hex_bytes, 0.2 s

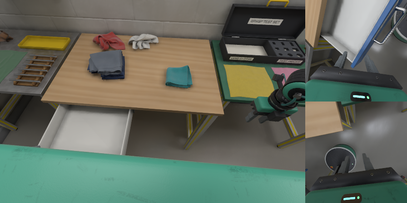R 398 507 245, 0 100 1, 100 0 -9, 40. L -471 615 132, 3 85 52, 22 50 -84, 56. Base. Head 5 57. Camera 1438, 0 84 54, 100 0 0

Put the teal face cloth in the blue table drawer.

800800800800800800A2187364787D7147BC6CC6E8800800800800800
